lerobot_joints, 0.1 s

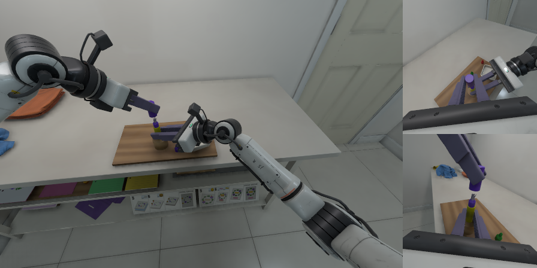R joints 40 7 -46 84 -117 46 -30, 550 166 74, 33 87 -38, 94 -35 -1, 21. L joints 62 52 -46 116 -112 75 21, 551 164 185, 58 -38 -72, -56 -83 0, 24. Torso joints 279. Camera 151 2 471, 71 2 -70, 3 -100 0
{"right_j1.pos": 40.2, "right_j2.pos": 6.8, "right_j3.pos": -45.8, "right_j4.pos": 84.2, "right_j5.pos": -116.9, "right_j6.pos": 45.5, "right_j7.pos": -30.1, "right_grip.pos": 16, "left_j1.pos": 62.4, "left_j2.pos": 52.2, "left_j3.pos": -46.3, "left_j4.pos": 116.3, "left_j5.pos": -112.4, "left_j6.pos": 75.0, "left_j7.pos": 20.8, "left_grip.pos": 18, "t1.pos": 279.1}

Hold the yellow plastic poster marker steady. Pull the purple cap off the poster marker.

{"right_j1.pos": 40.2, "right_j2.pos": 6.7, "right_j3.pos": -45.8, "right_j4.pos": 84.1, "right_j5.pos": -116.8, "right_j6.pos": 45.6, "right_j7.pos": -30.0, "right_grip.pos": 0, "left_j1.pos": 61.6, "left_j2.pos": 54.0, "left_j3.pos": -45.3, "left_j4.pos": 112.2, "left_j5.pos": -110.0, "left_j6.pos": 73.0, "left_j7.pos": 15.3, "left_grip.pos": 0, "t1.pos": 279.0}
